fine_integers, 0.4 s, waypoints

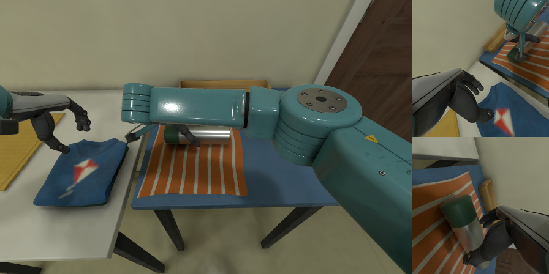R 592 34 48, 0 -54 -84, 100 1 0, 79, tips 15 0 125, 21 94 126, 4 94 125. L 486 299 132, 0 0 -100, -99 13 0, 49, tips 15 -15 124, 21 -79 125, 4 -79 125. Base. Head 1 48. Camera 229 2 423, 67 1 -74, 2 -100 0
59191,3371,4758,18895,19080,-5554,7880,1486,3,12458,2102,9397,12559,437,9369,12533,48568,29910,13188,-20697,23625,-26,4933,1519,-1480,12430,2113,-7897,12522,391,-7929,12506,0,0,0,183,8386

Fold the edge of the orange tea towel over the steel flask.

56255,1071,8302,19848,20649,-3701,6989,1488,432,12458,2102,8994,12559,437,9064,12533,48095,24544,10736,-20694,23625,-17,5260,1513,-1231,12430,2103,-7902,12554,391,-8029,12506,27,-59,-2,192,8387
